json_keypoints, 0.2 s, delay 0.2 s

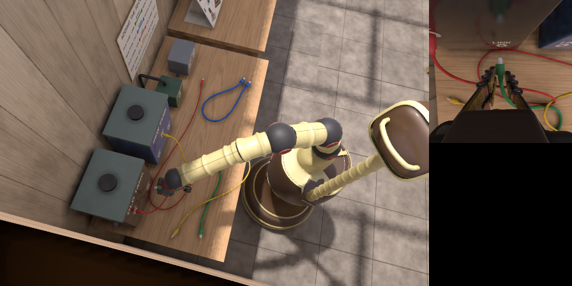R 619 481 108, 27 6 -96, 24 -97 0, 20. Base. Camera 347 668 1454, 11 -35 -93, -90 -43 5
{"arm": {"points": [587.5, 474.1, 223.3, 614.5, 501.0, 107.7, 624.2, 461.9, 107.9]}, "base": [0.0, 0.0, 0.000]}

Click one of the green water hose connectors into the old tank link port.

{"arm": {"points": [595.7, 476.1, 182.9, 623.6, 491.4, 66.8, 627.5, 471.8, 66.8]}}
